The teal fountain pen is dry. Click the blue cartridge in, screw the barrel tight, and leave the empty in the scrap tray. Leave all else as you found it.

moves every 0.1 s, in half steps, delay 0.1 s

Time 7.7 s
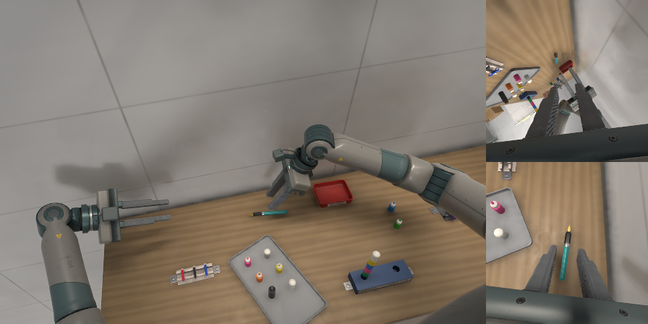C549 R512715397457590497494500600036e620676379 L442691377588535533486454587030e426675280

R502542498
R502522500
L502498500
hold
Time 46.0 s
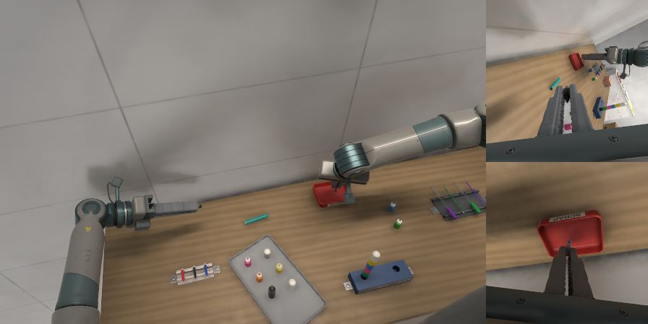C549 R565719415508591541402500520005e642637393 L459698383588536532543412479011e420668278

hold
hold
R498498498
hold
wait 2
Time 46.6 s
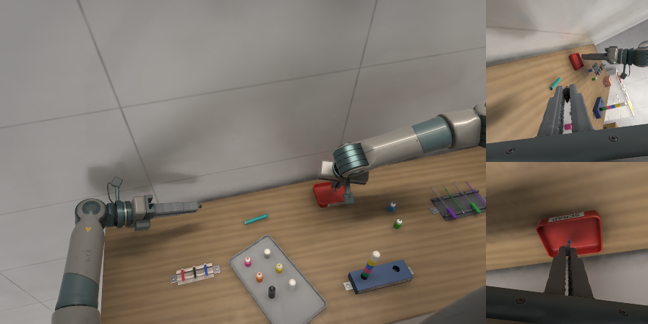C549 R565719415508591541402500520005e641637393 L459698383588536532543412479011e420668278

hold
R502508498
R502518498
R502532498
R500540498
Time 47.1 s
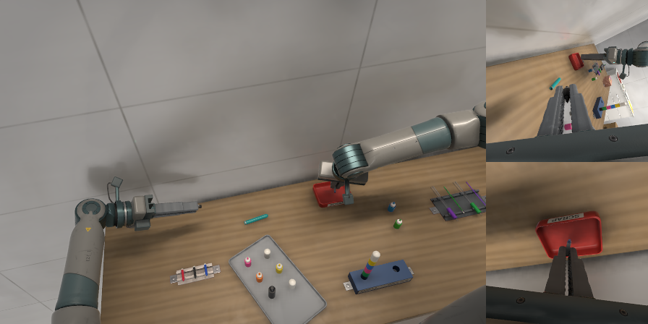C549 R565720415509591541402500520005e641637393 L459698383588536532543412479011e420668278

R500538498
R502530498
R502520498
R502514498500500502514
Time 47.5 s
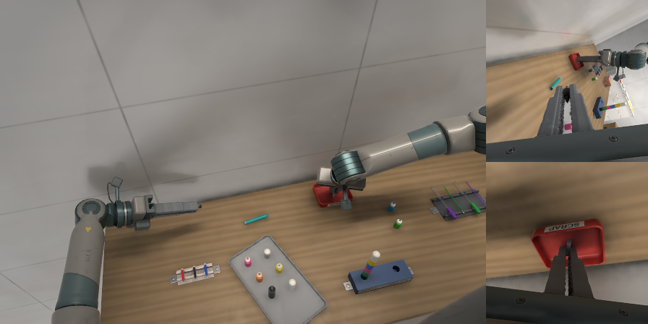C549 R565726415509591541402500520005e640641392 L459698383588536532543412479011e420668278

hold
hold
hold
hold
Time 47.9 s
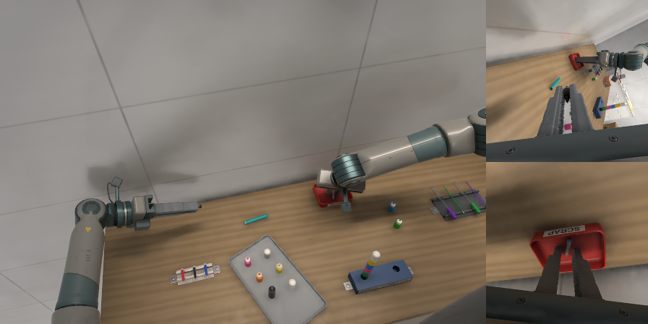C549 R565729415508591541402500520019e641642392 L459698383588536532543412479011e420668278

hold
R500486498
R500470498
R500442498
R495422494500500500507
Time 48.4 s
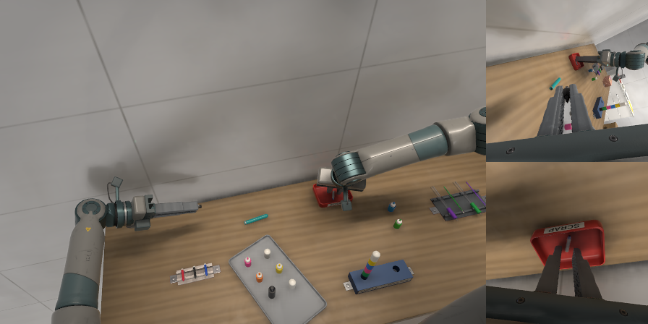C549 R565726415508591541402500520019e641641392 L459698383588536532543412479011e420668278

R482410486500498500500
R463414474500496500500
R435436458500492498500
R410462443500488498500
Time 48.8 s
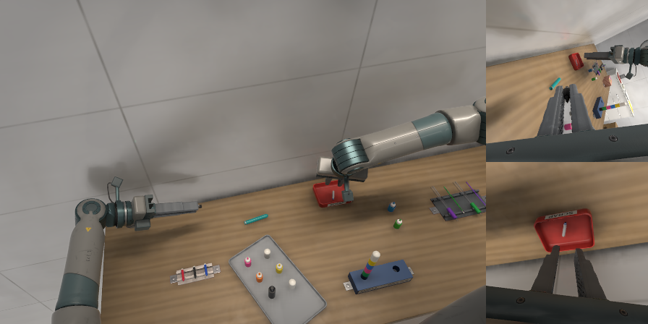C549 R561712413507591542402499518026e640635394 L459698383588536532543412479011e420668278

R391482433500486498500
R382492426500486500500
R379496422500486500500
R379498420500486500500
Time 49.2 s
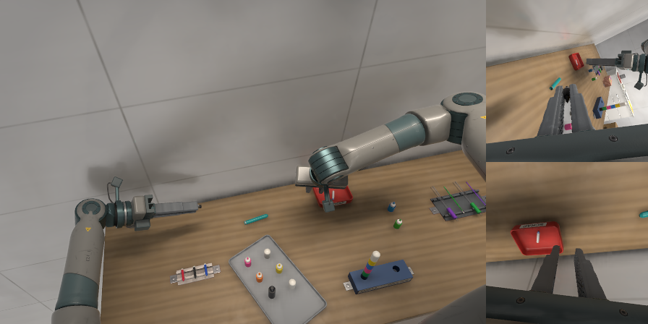C549 R542709402505591542401500511026e623635397 L459698383588536532543412479011e420668278

R377498420500486500500
R377500422500486502500
R377500422500486502500
R379498422500484502500
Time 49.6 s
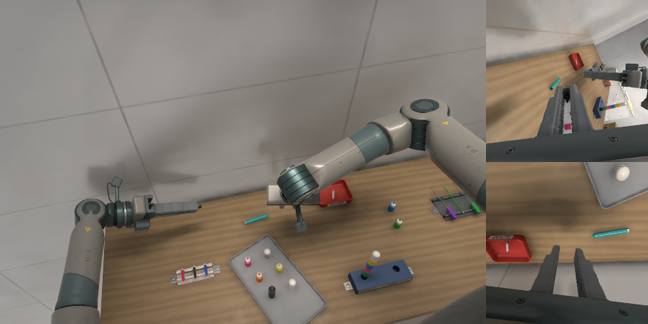C549 R522709389501591542400500503026e600638396 L459698383588536532543412479011e420668278

R379498422500484500500
R379498422500484500500
R379498422500486502500
R379498422500486502500
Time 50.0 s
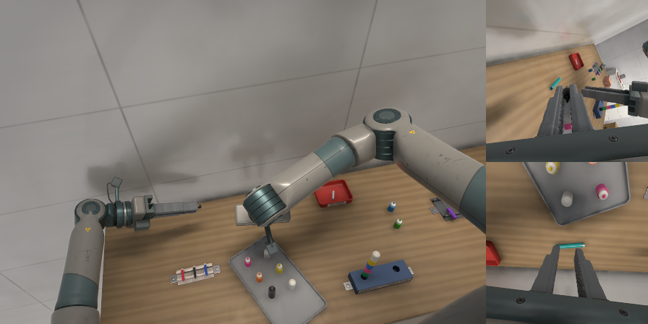C549 R501709376498591542400501494026e578639390 L459698383588536532543412479011e420668278

R379498422500484502500
R379498422500484502500
R384502423500486502500
R392508429500486502500e406510429
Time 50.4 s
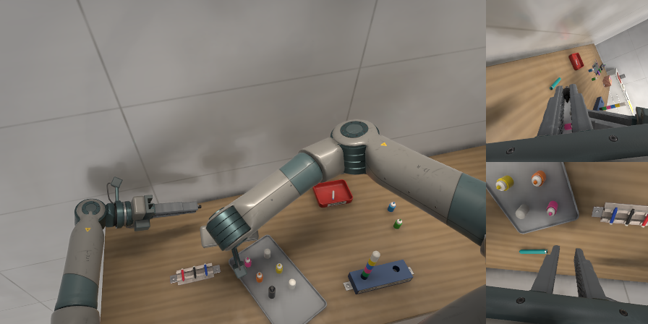C549 R480709362494591542401500485026e558639380 L459698383588536532543412479011e420668278

R412522443500488502500
R433538457
R461552476500494502500
R483558488
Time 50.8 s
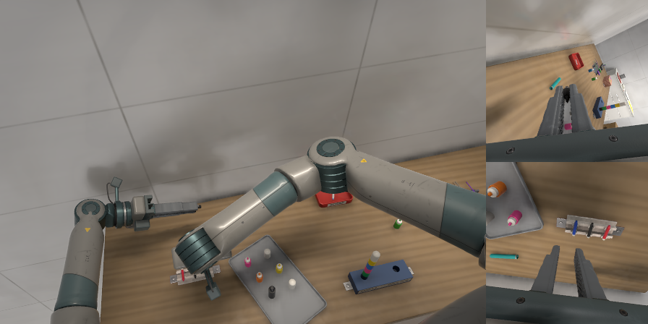C549 R465713353492591542402501480026e544641369 L459698383588536532543412479011e420668278

R496550496
R502536496
R502518498
hold
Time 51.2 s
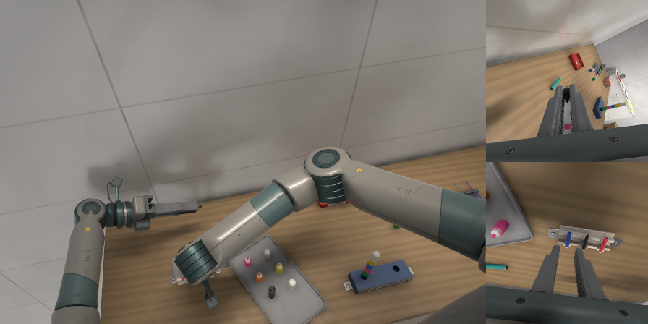C549 R463722352491590542402500478026e542646366 L459698383588536532543412479011e420668278

hold
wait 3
R504498500
R506498499
hold
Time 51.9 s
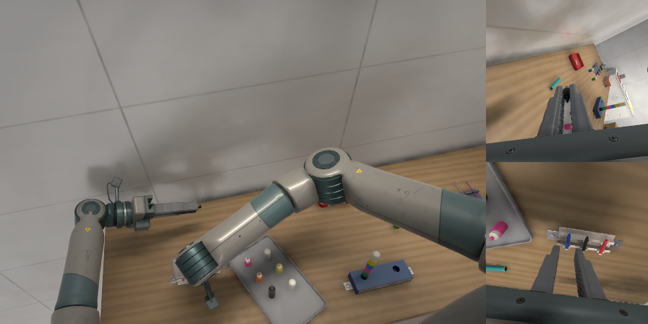C549 R463722352491591541402500478026e542646366 L459698383588536532543412479011e420668278

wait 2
R502498500
hold
R502498500500500500488
R502502498
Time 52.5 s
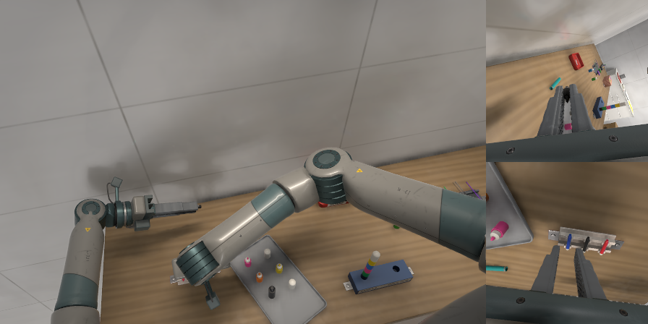C549 R464722352491591541402500478026e543646366 L459698383588536532543412479011e420668278

R502506496
R502512496
R504516498
R504516498
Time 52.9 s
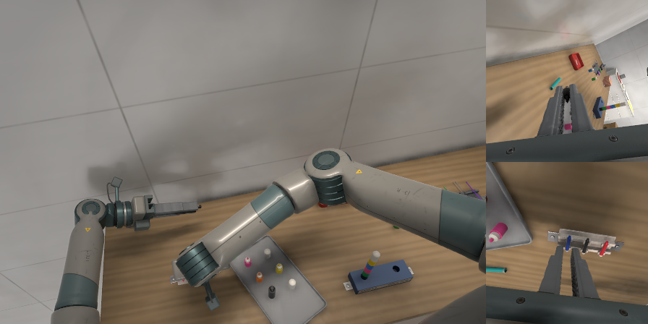C549 R464724352491591541402500478014e543647366 L459698383588536532543412479011e420668278

R502512500
R502506500
hold
hold
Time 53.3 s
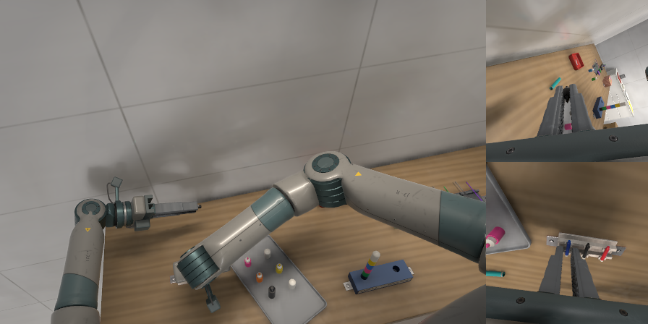C549 R464726352491591541402500478014e543648365 L459698383588536532543412479011e420668278

R502498500500500500486
hold
hold
hold
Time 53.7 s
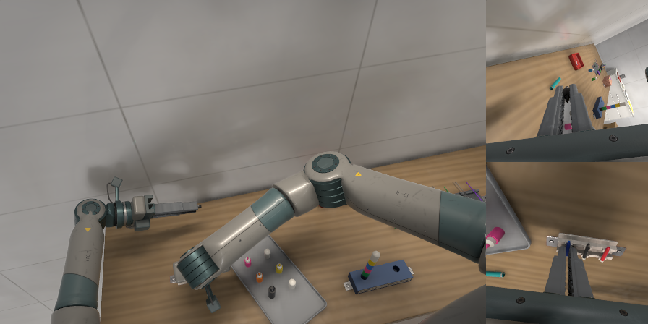C549 R464726352491591541402500478005e543648365 L459698383588536532543412479011e420668278

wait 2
R502492500
R502484500
R504464500
R504444500500502500500e499480508
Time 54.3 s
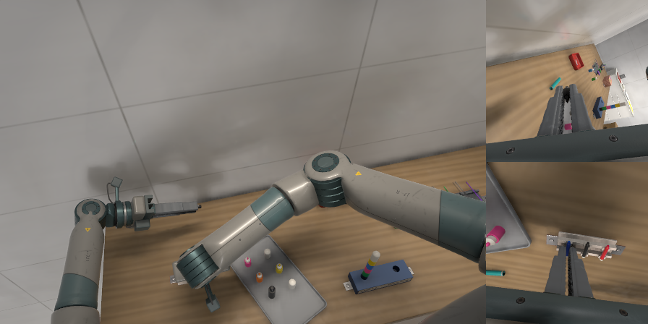C549 R464725352491591541402500478005e543648365 L459698383588536532543412479011e420668278

R504426504498506500500
R507420507496512502500
R512428519496522502500
R517448526492530505500
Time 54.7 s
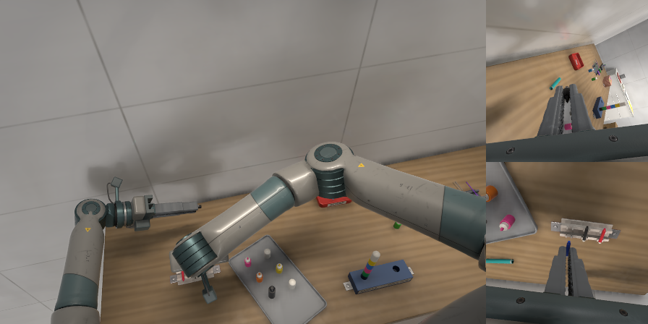C549 R464713353492591541402499482005e543643367 L459698383588536532543412479011e420668278

R518468536490538505500
R521484544488544505500
R521492546489546507500
R523494544489548507500
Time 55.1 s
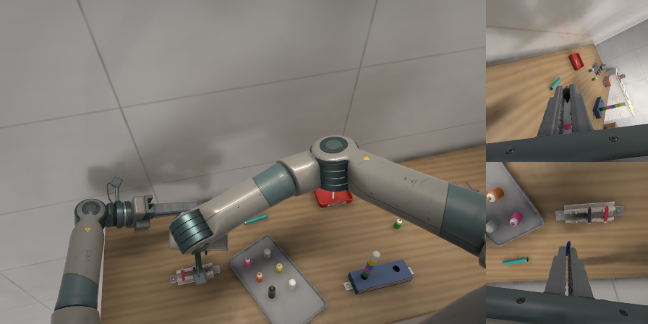C549 R467708359498593536400496505005e545641370 L459698383588536532543412479011e420668278

R523494544491548507500
R523494544491548507500
R521496544489548507500
R521494544489548507500
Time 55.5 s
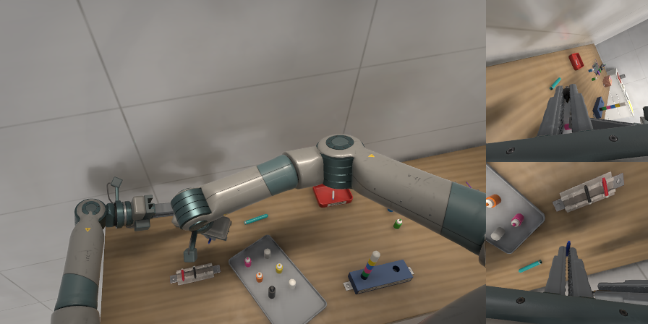C549 R470708367504595530406493533005e548642373 L459698383588536532543412479011e420668278

R521494544489548507500e517514508
R520494542489548507500
R520494542489548507500
R521494544489548507500
